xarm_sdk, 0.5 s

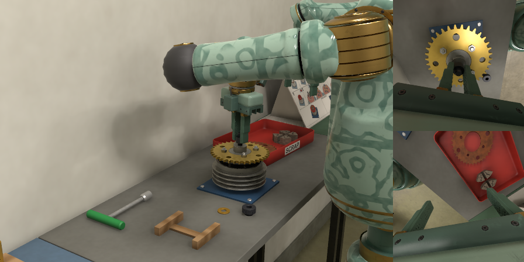R 357 -295 1052, 0 0 -100, 87 -50 0, 110. L 388 5 978, 0 0 -100, -94 35 0, 20. Base. Camera -196 1081 1402, 53 -79 -32, -83 -56 0
right.set_servo_cartesian([356.8, -295.0, 1052.3, -179.9, -0.2, 60.0])
right.set_gripper_position(850)
left.set_servo_cartesian([388.0, 4.8, 978.0, -179.8, -0.1, -110.4])
left.set_gripper_position(153)
base.move(0.0, 0.0, 0.0)

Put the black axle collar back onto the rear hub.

right.set_servo_cartesian([356.8, -294.7, 1052.4, -179.9, -0.2, 60.0])
left.set_servo_cartesian([387.7, 5.3, 969.6, -179.9, 0.0, -110.5])
left.set_gripper_position(123)
